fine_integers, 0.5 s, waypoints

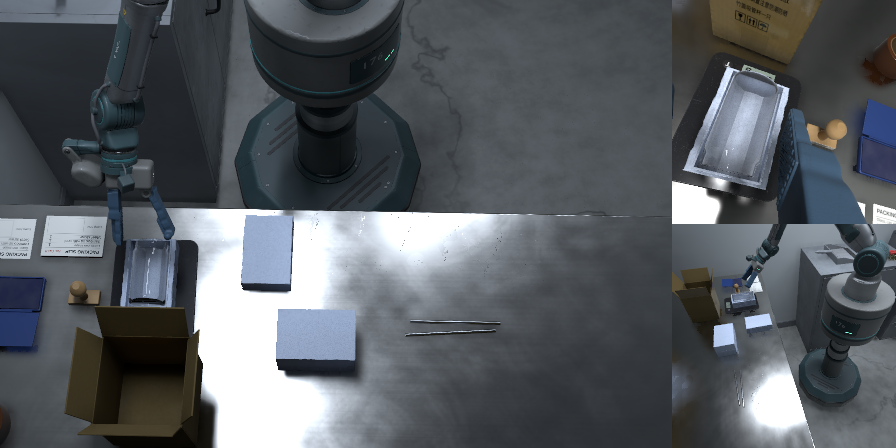R 147 -665 173, 47 -52 -71, -68 -73 8, 78. Camera 908 -843 1758, -29 28 -92, 69 72 0
14652,-66482,17311,24568,-9222,9499,7797

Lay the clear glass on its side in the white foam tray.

done
